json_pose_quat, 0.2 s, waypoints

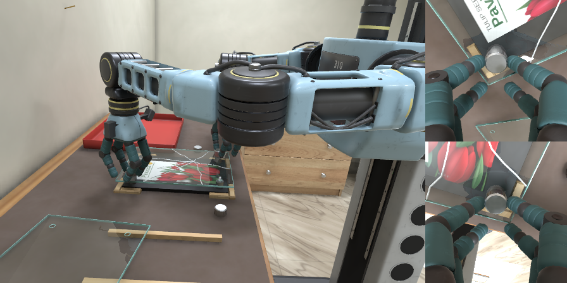R 340 -80 816, 0 0 -100, 31 -95 0, 23, tips 19 -19 131, 19 19 132, -19 18 131, -19 -18 131. L 569 79 815, 0 0 -100, -87 49 0, 22, tips 18 19 131, 19 -19 131, -19 -19 131, -19 18 131. Base. Camera 409 670 1118, -4 -94 -35, -100 2 7
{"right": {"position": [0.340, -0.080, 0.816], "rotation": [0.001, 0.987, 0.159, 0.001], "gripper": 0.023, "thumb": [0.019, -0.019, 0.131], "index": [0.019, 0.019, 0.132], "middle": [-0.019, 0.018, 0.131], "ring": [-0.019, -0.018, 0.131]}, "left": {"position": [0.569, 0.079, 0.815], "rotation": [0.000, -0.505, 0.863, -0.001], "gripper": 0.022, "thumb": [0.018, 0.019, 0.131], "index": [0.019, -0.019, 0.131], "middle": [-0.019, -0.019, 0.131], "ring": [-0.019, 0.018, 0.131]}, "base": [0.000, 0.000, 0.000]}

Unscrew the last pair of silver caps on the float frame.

{"right": {"position": [0.349, -0.090, 0.816], "rotation": [0.000, 0.867, 0.498, 0.000], "gripper": 0.005, "thumb": [0.019, -0.007, 0.126], "index": [0.019, -0.001, 0.123], "middle": [-0.019, 0.000, 0.124], "ring": [-0.019, 0.000, 0.124]}, "left": {"position": [0.556, 0.081, 0.815], "rotation": [0.001, -0.777, 0.629, -0.002], "gripper": 0.004, "thumb": [0.018, 0.006, 0.126], "index": [0.019, 0.001, 0.123], "middle": [-0.019, 0.000, 0.123], "ring": [-0.019, -0.001, 0.123]}}
